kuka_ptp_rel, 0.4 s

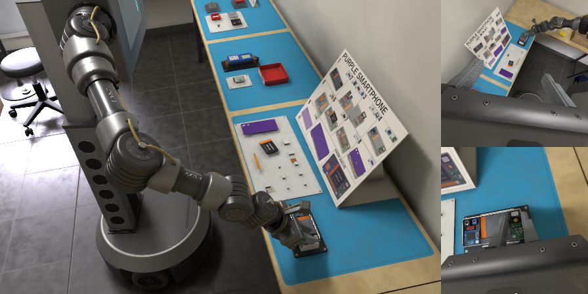R joints 57 65 -88 71 -17 3 -99, 620 -558 45, 66 15 -73, 22 -97 0, 26. L joints 127 37 -60 127 -72 21 -40, 395 69 603, 38 -65 -66, -89 -46 -6, 110. Torso joints 815. Base. Camera 459 -1164 958, -6 72 -69, 100 1 -7

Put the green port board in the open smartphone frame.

R: PTP_REL {A1 1.09, A2 1.71, A3 1.43, A4 7.78, A5 -2.22, A6 -8.89, A7 5.00}
L: PTP_REL {A1 -0.01, A2 0.10, A3 0.03, A4 0.04, A5 0.01, A6 0.05, A7 -0.02}
